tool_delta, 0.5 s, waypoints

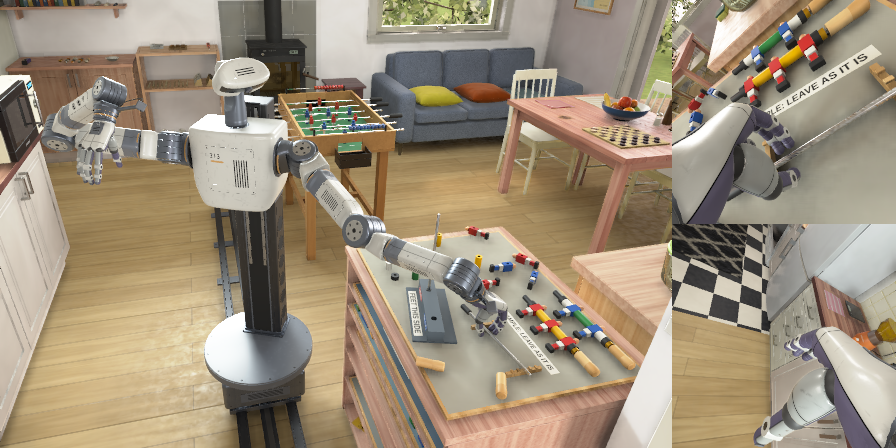R -630 576 1295, 0 100 0, -18 0 -98, 96, tips 15 -12 123, 21 106 124, 4 106 125, -13 107 122, -28 104 102. L 423 900 1025, 1 100 1, -93 1 -38, 24, tips 15 -27 124, 24 -66 125, 6 -67 125, -10 -40 66, -21 -40 59. Base. Camera 932, 1 49 87, 100 -2 0

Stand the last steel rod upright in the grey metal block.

R500500500 L500500501500500500489t500495500i500506500m500506500r500500500l500500500 B500500500
